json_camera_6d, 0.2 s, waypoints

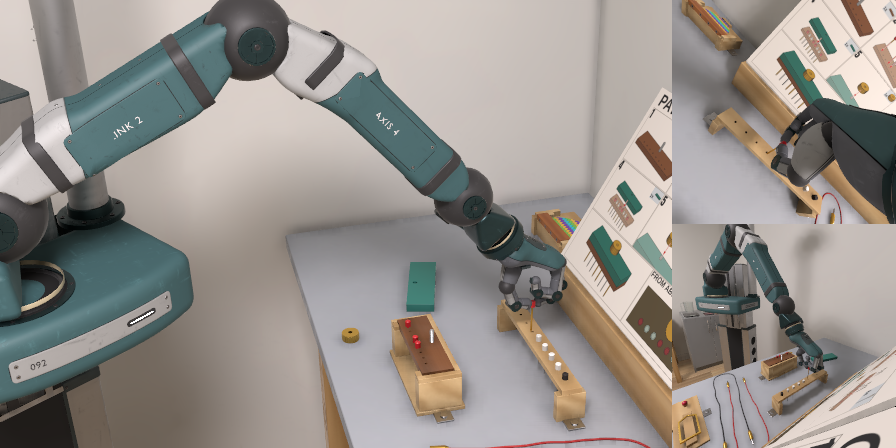R 280 122 1408, 6 89 45, 95 -18 23, 0, tips 18 36 106, 19 55 107, 7 44 65. Base. Camera 837, -6 -89 -44
{"arm": {"position": [0.280, 0.122, 1.408], "rotation": [-0.290, -0.412, 0.864, 0.955, -0.184, 0.233], "gripper": 0.000, "thumb": [0.018, 0.036, 0.106], "index": [0.019, 0.055, 0.107], "middle": [0.007, 0.044, 0.065]}, "base": [0.000, 0.000, 0.000]}

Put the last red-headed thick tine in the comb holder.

{"arm": {"position": [0.263, 0.094, 1.387], "rotation": [-0.290, -0.412, 0.864, 0.955, -0.181, 0.234], "gripper": 0.000, "thumb": [0.018, 0.038, 0.104], "index": [0.019, 0.053, 0.106], "middle": [0.007, 0.045, 0.064]}, "base": [0.000, 0.000, 0.000]}
